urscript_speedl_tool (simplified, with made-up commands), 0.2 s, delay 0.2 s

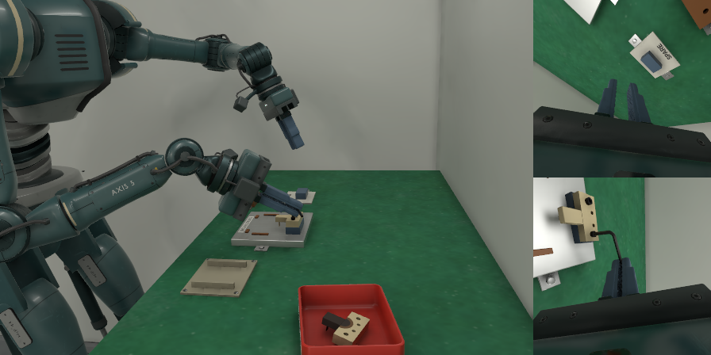R 37 258 852, 87 48 9, 48 -88 6, 3. L 60 192 1140, 41 91 -11, -27 23 94, 18. Base. Camera 336, -1 23 97, 100 4 0

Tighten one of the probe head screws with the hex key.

right: speedl(in_tool([0.003, -0.009, -0.017, 0.03, -0.37, 0.17]), a=5)
right: rq_move(255)
left: speedl(in_tool([0.000, 0.000, 0.000, 0.00, 0.00, 0.00]), a=5)
left: rq_move(214)
set_base([0.000, 0.000, 0.00])
